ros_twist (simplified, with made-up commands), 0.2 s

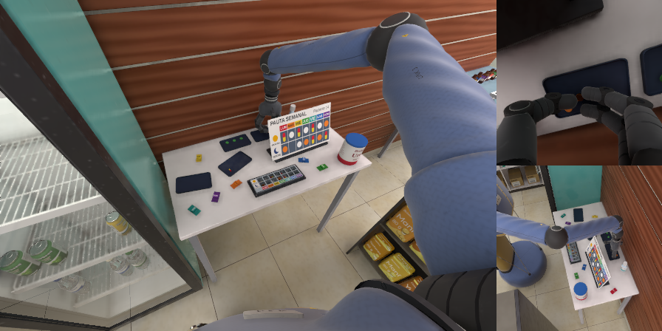R 952 -307 19, 0 0 -100, 15 99 0, 5, tips 0 -15 159, 15 13 160, -15 13 160. Base. Camera 136 -22 685, 66 -14 -74, -21 -98 0

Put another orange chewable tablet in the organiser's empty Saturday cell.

twist: {linear: {x: 0.000, y: 0.000, z: 0.000}, angular: {x: 0.00, y: 0.00, z: 0.00}}
gripper: {position: 0.012}
thumb: {thumb_x: 0.000, thumb_y: -0.006, thumb_z: 0.000}
index: {index_x: 0.000, index_y: 0.000, index_z: 0.000}
middle: {middle_x: 0.000, middle_y: 0.000, middle_z: 0.000}
cmd_vel: {linear: {x: 0.000, y: 0.000}, angular: {z: 0.00}}
